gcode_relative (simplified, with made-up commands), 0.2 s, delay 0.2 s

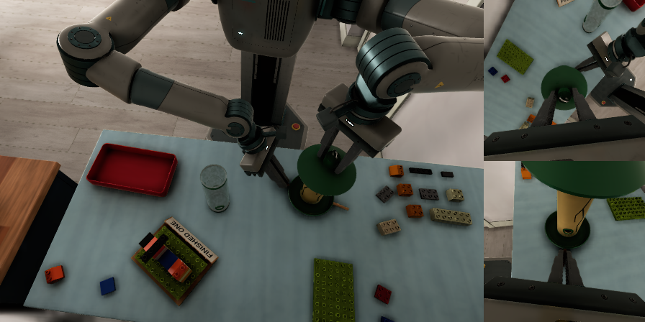R 526 169 23, 9 55 -83, 99 -16 0, 7. L 540 253 218, 0 0 -100, -60 -80 0, 41. Camera 868 135 725, -47 -12 -87, -26 97 1

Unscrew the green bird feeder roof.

T1 G91 G1 X0.0 Y0.0 Z0.0 A0.0 B0.0 C0.0 S0.0
T2 G91 G1 X0.0 Y0.0 Z0.0 A0.0 B0.0 C0.0 S0.8
